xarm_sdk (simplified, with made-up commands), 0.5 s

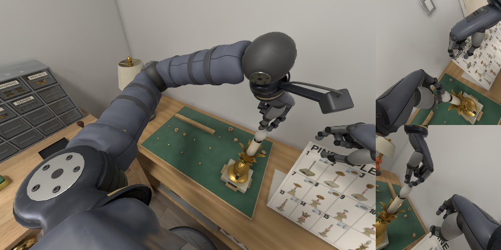R 497 -97 329, 36 34 -87, 63 60 49, 17, tips 15 25 125, 15 69 125, 6 43 74, -10 40 66, -21 39 59. L 456 43 344, 1 0 -100, -94 34 -1, 0, tips 8 -40 124, 24 -51 124, 7 -44 71, -10 -41 65, -21 -40 58. Base. Camera 112 51 613, 55 44 -71, 63 -78 0
right.set_servo_cartesian([496.8, -96.7, 328.8, 150.4, 0.0, 133.4])
right.set_gripper_position(147)
right.move_thumb(15.4, 24.7, 124.8)
right.move_index(15.4, 69.1, 125.5)
right.move_middle(6.5, 43.4, 74.3)
right.move_ring(-9.7, 39.9, 65.6)
right.move_little(-21.3, 39.1, 59.2)
left.set_servo_cartesian([456.3, 42.8, 343.8, -179.4, 0.0, -109.8])
left.set_gripper_position(0)
left.move_thumb(8.2, -39.7, 124.5)
left.move_index(24.3, -51.1, 124.1)
left.move_middle(7.1, -44.4, 70.6)
left.move_ring(-10.0, -40.5, 64.7)
left.move_little(-21.0, -40.2, 57.7)
base.move(0.0, 0.0, 0.0)

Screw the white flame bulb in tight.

right.set_servo_cartesian([497.4, -96.8, 328.7, 150.4, 0.0, 133.4])
right.move_thumb(15.5, 24.7, 124.8)
right.move_index(15.4, 69.3, 125.4)
right.move_middle(6.4, 43.3, 73.5)
right.move_ring(-9.7, 39.8, 65.5)
right.move_little(-21.0, 39.1, 59.3)
left.set_servo_cartesian([458.0, 43.0, 342.7, -179.4, 0.0, -109.7])
left.set_gripper_position(107)
left.move_thumb(13.2, -27.8, 124.4)
left.move_index(17.5, -65.9, 125.6)
left.move_middle(7.0, -44.4, 69.9)
left.move_ring(-10.1, -40.6, 64.9)
left.move_little(-20.6, -40.2, 57.7)
